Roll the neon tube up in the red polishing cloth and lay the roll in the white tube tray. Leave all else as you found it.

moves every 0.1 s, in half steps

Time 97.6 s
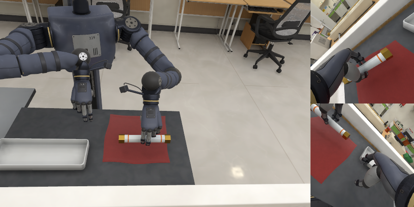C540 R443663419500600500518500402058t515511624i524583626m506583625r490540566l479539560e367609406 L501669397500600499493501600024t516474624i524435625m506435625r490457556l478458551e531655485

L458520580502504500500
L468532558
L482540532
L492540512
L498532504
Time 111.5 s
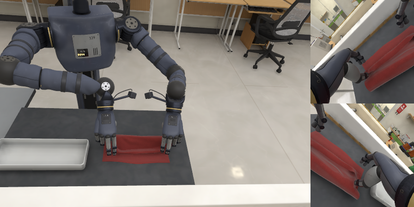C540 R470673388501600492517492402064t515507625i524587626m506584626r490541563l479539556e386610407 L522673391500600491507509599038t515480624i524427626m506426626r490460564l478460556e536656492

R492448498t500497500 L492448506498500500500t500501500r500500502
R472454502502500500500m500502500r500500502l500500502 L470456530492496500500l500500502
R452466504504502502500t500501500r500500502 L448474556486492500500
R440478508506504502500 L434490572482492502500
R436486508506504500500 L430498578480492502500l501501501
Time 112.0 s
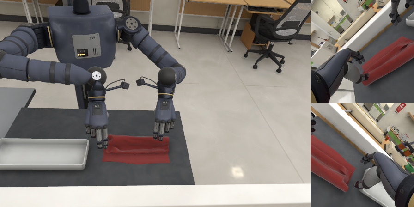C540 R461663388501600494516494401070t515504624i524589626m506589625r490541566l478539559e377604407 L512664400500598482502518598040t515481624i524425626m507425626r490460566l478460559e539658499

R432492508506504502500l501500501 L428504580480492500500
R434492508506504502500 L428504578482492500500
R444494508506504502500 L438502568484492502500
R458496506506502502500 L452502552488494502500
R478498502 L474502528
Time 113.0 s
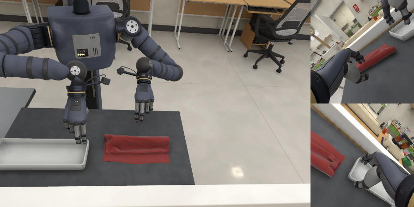C540 R444661391499600500513500401070t515505624i524589626m506589625r490541566l479539560e361603407 L494664420501594465495535594040t515481624i524426626m507425626r490460566l479461560e538667513

Lt515494500i500490500m500496501r500500501
Lt541473492i502465495m500483503r500502514l500501504
Lt551452477i502446483m499448496r497476546l496493529
Lt536438461i502449476m498432480r493425548l488459544
Lt500438456m498446475r493396512l478425524
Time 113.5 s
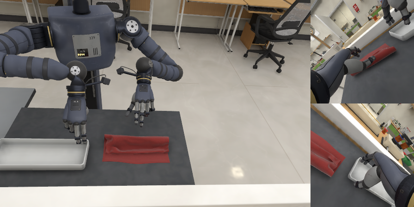C540 R444661391499600500513500401070t515505624i524589626m506589625r490541566l479539560e361603407 L494665420501594465495535594048t570436604i526373612m506374623r487436615l475453591e538667513

Lt487461471i500488490l484426496
Lt485481487i500493492m499492492l495456482
Lt492496499m500496496r500491491l501488491
L500504500r500497497l501495495
L502526500496500500500t498499500l501497497
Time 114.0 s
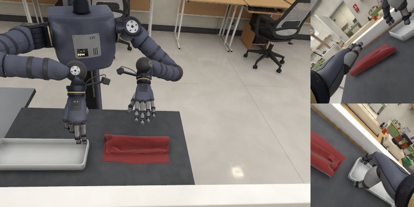C540 R444661390499600500513500401070t515505624i524589626m506589625r490541566l479539560e361603407 L494665419501594465495535594030t556397575i527357597m505347602r483356598l460380588e538668513

L502554500490500498500i500499500
L502580500484500498500e488530568
L504594500482500498500
L502588502486500498500t501500500
L500570502490500500500
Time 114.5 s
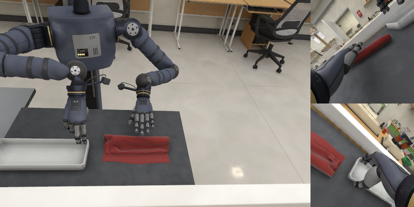C540 R445661391499600500513500401070t515505624i524589626m506589625r490541566l479539560e361603407 L495685419503589454496546589030t556396575i527356597m505346602r483355597l460377585e534675529

L500548500t499500500
L500530500498500500500t497499500
L500516500
Lt499499500
Lt501500500i500501501
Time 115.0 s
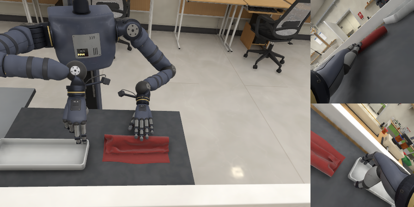C540 R444661391499600500513500401070t515505624i524589626m506589625r490541566l479539560e361603407 L495692419503587451496549587030t555396575i527356596m505346602r483355597l460377585e531678533

hold
Lt499500500
Lt500500499i500502501
Lt501500500r500501501
Li500502502
hold
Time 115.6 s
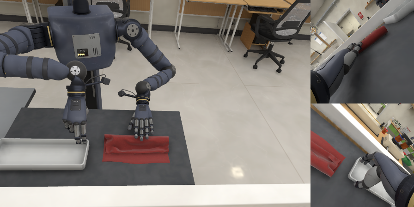C540 R444661391499600500513500401070t515505624i524589626m506589625r490541566l479539560e361603407 L495692419503587451496549587030t556396574i527356596m505346602r483355597l460377585e531678533

L500502500
L500504496
L500504484i500502503r499501501
L502504472
L502502458r499501502
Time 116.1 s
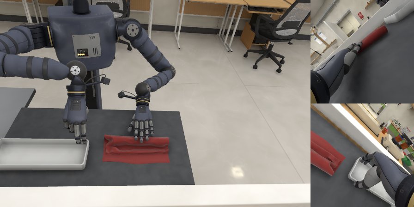C540 R444661391499600500513500401070t515505624i524589626m506589625r490541566l479539560e361603407 L495693416503587451496549587030t556396574i527356596m505346602r482355597l460377585e530679530

L502502448r500501502
L502500446i500502502r500500501
L502500446r501500499
L504500446l500502502
L504500446i500499498
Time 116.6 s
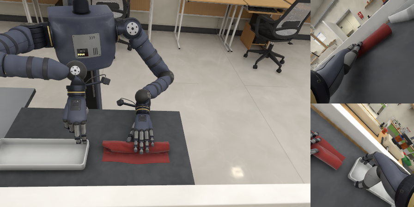C540 R444661391499600500513500401070t515505624i524589626m506589625r490541566l479539560e361603407 L496692402502587451496549587028t556396573i527358599m505346602r482356600l460377585e527680517

L504504446i500498498r500501500
L504504444t499501502r500500499
L504502446t499501503r500497496l500499499
L502500446
L502500446t500502503
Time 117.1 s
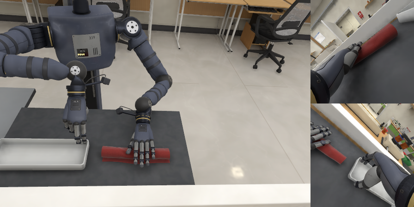C540 R444661391499600500513500401070t515505624i524589626m506589625r490541566l479539560e361603407 L497692387502588452495548587029t555396574i527356597m505346602r483359602l460377585e524679505

L504502446
L504504446r499497496
L504502446
L502504446t501501501
L502504448
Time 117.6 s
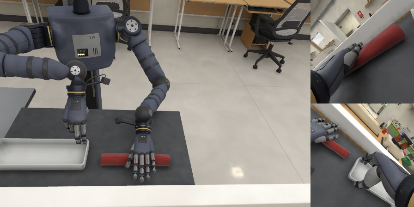C540 R444661391499600500513500401070t515505624i524589626m506589625r490541566l479539560e361603407 L497691372502588452495548588030t555397576i527356597m505346602r483358602l460377585e520675492

L502504456t501500500
L504510468
L502506482t501500499
hold
L500504500m500499498
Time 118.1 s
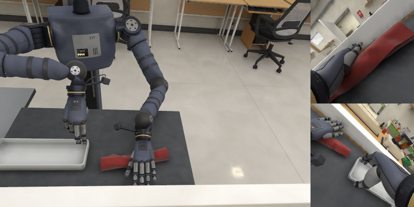C540 R444661391499600500513500401070t515505624i524589626m506589625r490541566l479539560e361603407 L498691365502588452495548588030t555397575i527356597m505347602r483358602l460377585e517672486

Lt501500499m500500499
hold
Lm500500501
Lm500501501
Lt500499500m500500501
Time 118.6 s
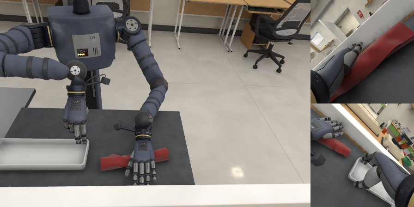C540 R444661391499600500513500401070t515505624i524589626m506589625r490541566l479539560e361603407 L498691365502588452495548588030t556396574i527356597m505347602r483358602l460377585e517672486

hold
hold
L500496500m500503502
L502482500m500500499
R504500498 L504456502m500500499
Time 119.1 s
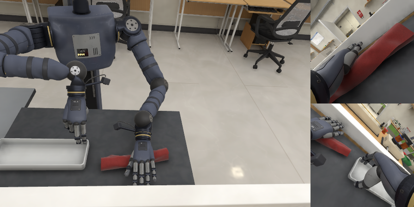C540 R444661390499600500513500401070t515505624i524589626m506589625r490541566l479539560e361603407 L498690365502588452496548588028t556396574i527356597m504350607r483358602l460377585e517672486

R512500496 L510434506m500496495
R538504488500502498500 L536438520502500500500
R566508478500504498500 L566454532506500500500
R584510474500504500500 L584468540508500500500m500501500
R588510472 L592472544508500502500
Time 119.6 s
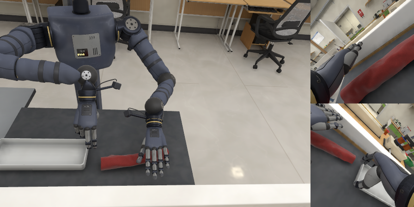C540 R457662386500600500511500401070t515505624i524589626m506589625r490541566l479539560e374604407 L510676371503589455496545589028t556396574i527356597m504350606r482358602l460377585e528665490

R584510472500504500500 L590476546508500502500m500497496
R582510472 L588476546508500500500m500494493e554462544
R582510472498504498500 L590476544508500500500m500494493
R584510472498504498500 L590476544508500500500
R584510472498504498500 L590476544508500502500
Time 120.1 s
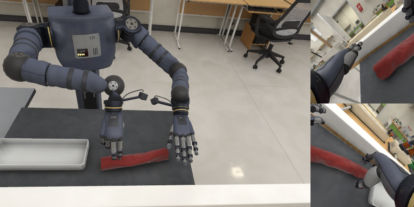C540 R480665378500600500507501400070t515505624i524589626m506589625r490541566l479539560e397608410 L534670384502592462495539592028t556396574i527356597m504349606r482358602l460377585e541656501

R582508472498504498500e590528536 L588476544506500502500m500501500
R570508476e580540536 L574480538506500500500
R554506482500502498500 L558484530506500500500m500497495
R528504488 L530490514
L508498504
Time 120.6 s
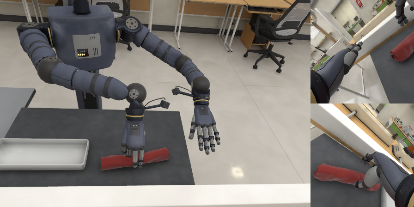C540 R496667373501600501505501400070t515505624i524589626m506589625r490541566l479539560e416615419 L552665393502594466495534594027t556396574i527356597m504351607r482358602l460377585e547650508

R498500498498500500500
hold
hold
R500506506498492500500t500504500i500498500m500496500 Lm500501500
R498512512498484500500t500512500i500490500m500488500 Lm500497496
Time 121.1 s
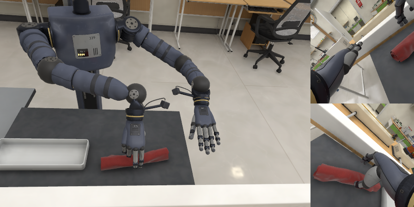C540 R496668373500600500507500400068t515505624i524589626m506588625r490541566l479539560e415615419 L552665393502594466495534594027t556396574i527356597m504351607r482358602l460377585e547650508

R496520514500474500500t500512500m500488500e470516480
R496526514500472500500t500511500i500490500m500488500e468530480 Le500500500
R498536512500480500500t500510500i500488500m500488500e480530486 L500498500
R502542506t500509500i500487500m500488500e494528498 Le502496502
R502540502t500509500i500488500m500495500 Lr500497496
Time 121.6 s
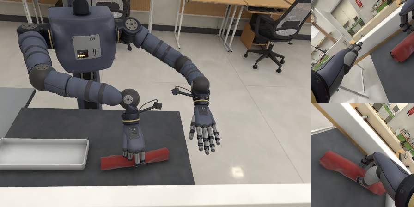C540 R496676376500600499525499403032t515522625i524570626m506568626r490541566l479539560e409622415 L552665393502594466495534594028t556396574i527356597m504350606r482358602l460377585e547650508

R500530502t500498500m500495500
R498520500t500505499i500496499m500496499l500500499
Rt501513497i499492498m500492498r500500497l500500497
R500504496t501519496i499492497m500491497
R500502496r500500497l501500497
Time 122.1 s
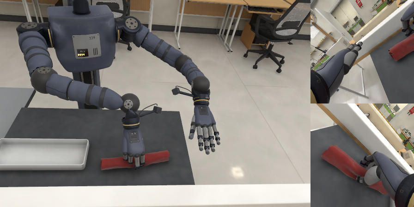C540 R496680376500600499525499403028t515522625i524565626m507565625r490541564l479539557e410624415 L552665393502594466495534594028t556396574i527356597m504350606r483358602l460377585e547649508

Rr500500497l501500498
R500502498t502519496i499492498m499492497l501500498
Rr500500497l500500498
Rl500500498
Rr499500497l500500498
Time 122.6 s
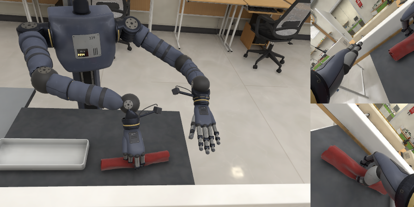C540 R496680376500600499525499403027t515522625i524564625m506564625r491540560l479539554e410624416 L552665393502594466495534594028t556396574i527356597m504350606r483358602l460377585e547649508

Rm499491497l500501498
Rr500501498
Rr500501498l500501499
Rl500501499
Rr500501499
Rl500501499
Rr500502499
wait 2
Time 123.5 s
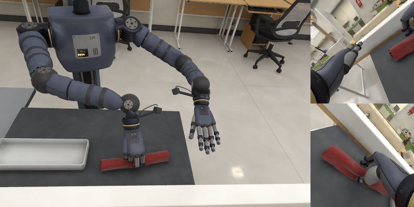C540 R496680376500600499525499403027t515522625i524564625m506565626r490543556l478542551e410624416 L552665393502594466495534594028t556396574i527356597m504350606r483358602l460377585e547649508

hold
hold
hold
Ri498491498
hold
hold
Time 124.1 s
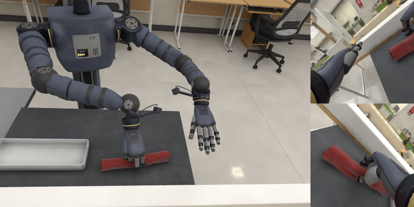C540 R496680376500600500525499403027t515522625i523564626m506565626r490543556l478542551e410624416 L552665393502594466495534594028t556396574i527356597m504350606r483358602l460377585e547649508

Rt502519495i499491497
hold
hold
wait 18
R500482500
R500460500
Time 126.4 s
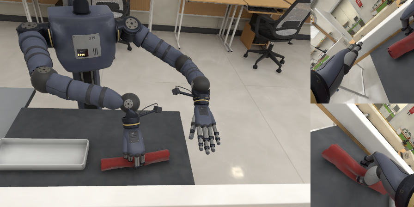C540 R496678376500600500525500403027t515523624i524565626m506565626r490543556l478542551e410623416 L552665392502594466495534594028t556396574i527356597m504350606r483358602l460377585e547649508

R500438500
R494430502
R468436504500502500500
R436452502500504500500
R408476498498506500500
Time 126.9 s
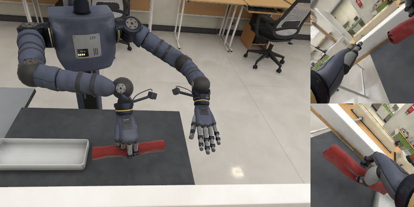C540 R487663376500600500523500403028t516522625i524565626m506565626r490543556l478542551e402615412 L552665393502594466495534594028t556396574i527356597m504350606r483358602l460377585e547649508

R392494498498506500500
R386502500500506500500
R384504502500508502500
R386504504498508502500
R386504504498506500500
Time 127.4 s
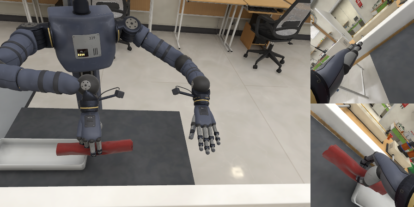C540 R457663375500600500517500401028t515522625i524565626m506564626r490543556l478542551e374613405 L552665392502594466495534594028t556396574i527356597m504350606r483358602l460377585e547649508

R384502504498506500500
R384502502498508502500
R386502500500508502500
R386502498500506500500
R386502500500506500500
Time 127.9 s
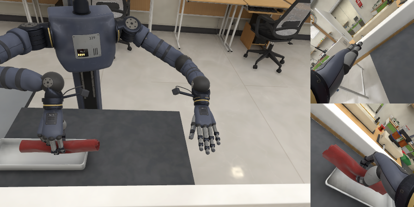C540 R426664375501600499511499401028t515522625i524565626m506564626r490543556l478542551e345614409 L552665392502594466495534594028t556396574i527356597m504350606r483358602l460377585e547649508

R390502502502508502500
R406500502502506502500
R430500500500504500500
R462500500
hold
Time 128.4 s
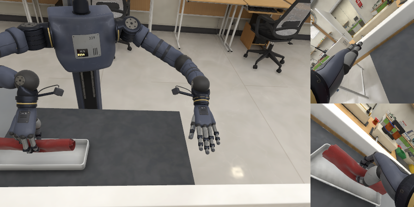C540 R407664376501600499507499400028t515522625i524565626m506565626r490543556l478542551e326615418 L552665393502594466495534594028t556396574i527356597m504350606r483358602l460377585e547649508

R500500500
hold
hold
hold
hold
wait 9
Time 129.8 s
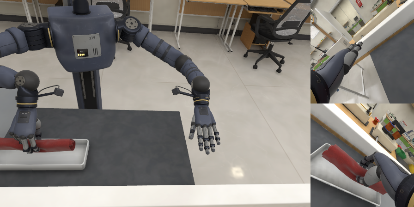C540 R407664376500600500507500400028t516522625i524565626m506565626r490543556l478542551e326615418 L552665392502594466495534594028t556396574i527356597m504350606r483358602l460377585e547649508

hold
hold
hold
hold
hold
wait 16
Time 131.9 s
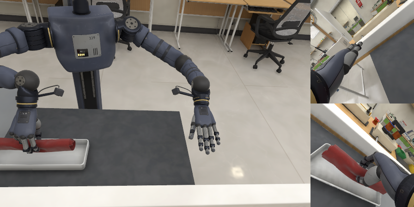C540 R407664376500600500507500400028t516522625i524565626m506565626r490543556l478542551e326615418 L552665392502594466495534594028t556396574i527356597m504350606r483358602l460377585e547649508

hold
hold
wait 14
R500510500
R500522500
R498534500502500502500
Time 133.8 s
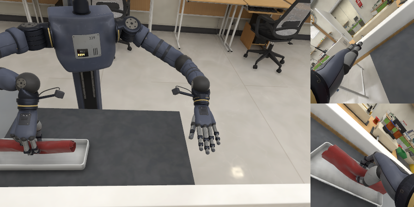C540 R407668375500600500507500400028t516522625i524565625m506565626r490543556l478542551e326616418 L552665393502594466495534594028t556396574i527356597m504350606r483358602l460377585e547649508

R498540500
R498536504
R500528506
R500524510
R500522512
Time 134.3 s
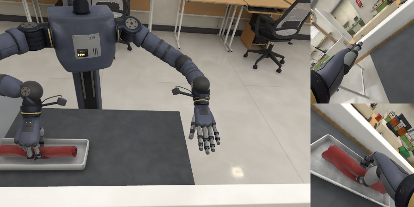C540 R407676377499600500507500400028t516522625i524565625m506565626r490543556l478542551e326620418 L552665393502594466495534594028t556396574i527356597m504350606r483358602l460377585e547649508

R498518510
R498514506
hold
hold
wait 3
Rt501518496i499493498m500493497r499500501l500500501
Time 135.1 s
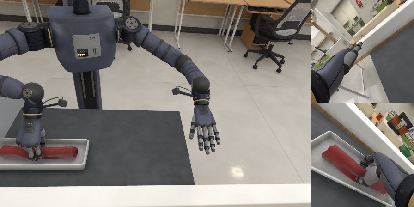C540 R407679378499600500507500400028t516522624i524564625m506565626r490543556l478542551e326621418 L552665393502594466495534594028t556396574i527356597m504350606r483358602l460377585e547649508

Rt500509498i500501499m501500498r499499502l500500503
Rt500498500i500509500m501509500r500498505l501498506
R500502500t499494500i500511500m500511500r500498508l501498505
Rt499492500i500511500m500511500l500499503
Rt500495500i500505500m500505500r500499505l500500502
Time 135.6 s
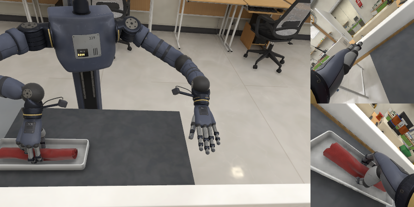C540 R407679378499600500507500400045t515517624i524577625m506577625r490541564l478540557e326621418 L552665393502594466495534594028t556396574i527356597m504350606r483358602l460377585e547649508

Rr500500502l500500502
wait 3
Rl501499501
hold
R500492500
R500476500
R500458500
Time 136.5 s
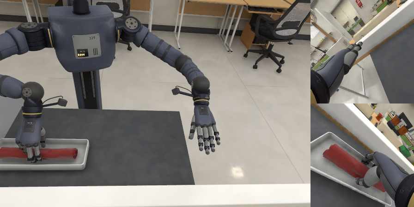C540 R407677378499600500507500400046t515516624i524577625m506577626r490540566l479539559e326620418 L552665392502594466495534594028t556396574i527356597m504350606r483358602l460377585e547649508

R500446502
R500438508
R498434520
R498432540
R496434562
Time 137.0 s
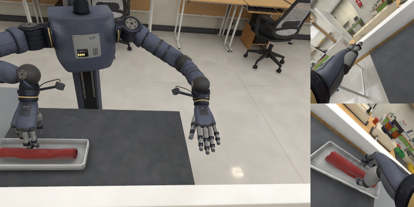C540 R407660383500600500507500400046t515516624i524577625m506577626r490540566l479539559e324614419 L552665392502594466495534594028t556396574i527356597m504350606r483358602l460377585e547649508

R496442568
R496454560
R496470540
R498488518
hold
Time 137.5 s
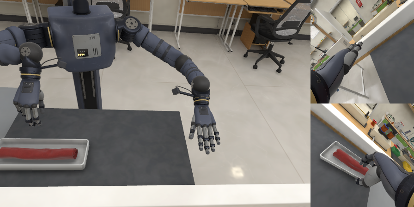C540 R406650395500600500507500400046t515516624i524577625m506577626r490540566l479539559e323610420 L552665393502594466495534594028t556396574i527356597m504350606r483358602l460377585e547649508

hold
hold
hold
hold
hold
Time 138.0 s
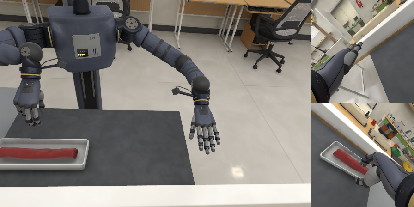C540 R406650395499600500507500400046t515516624i524577625m506577626r490540566l479539559e323610420 L552665393502594466495534594028t556396574i527356597m504350606r483358602l460377585e547649508

hold
hold
hold
hold
hold
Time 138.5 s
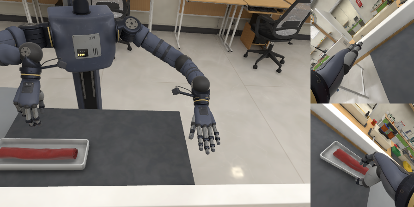C540 R406650395499600500507500400046t515516624i524577625m506577626r490540566l479539559e323610420 L552665393502594466495534594028t556396574i527356597m504350606r483358602l460377585e547649508

done
